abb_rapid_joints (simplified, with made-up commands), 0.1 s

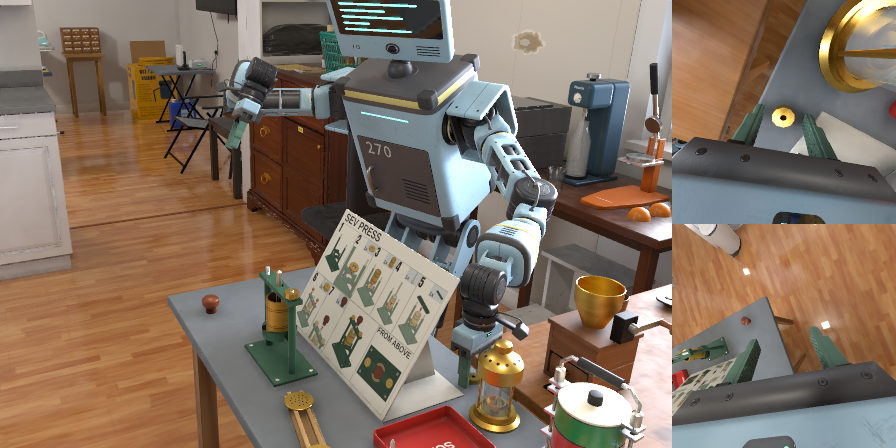R joints 105 53 -58 123 -109 102 93, 497 -248 344, 50 -1 -87, -44 -86 -25, 70. L joints 80 55 -64 51 -103 77 80, 528 574 18, -1 -1 -100, 100 -5 -1, 54. Torso joints 436. Base. Camera 1539 1134 765, -68 -64 -35, -69 72 2
T_ROB_R: MoveAbsJ [105.3,52.9,-58.4,123.5,-108.9,102.0,92.5], v10, fine, tool0;
T_ROB_R: g_MoveTo 69.8;
T_ROB_L: MoveAbsJ [79.8,55.0,-64.3,50.6,-102.5,77.0,80.1], v10, fine, tool0;
T_ROB_L: g_MoveTo 53.7;
Set_torso [436.5];
Set_base [0.0,0.0,0.0];

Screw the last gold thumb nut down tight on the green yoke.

T_ROB_L: MoveAbsJ [79.8,55.1,-64.3,50.6,-102.5,77.0,80.0], v10, fine, tool0;
T_ROB_L: g_MoveTo 13.7;
Set_base [0.0,-0.2,0.0];
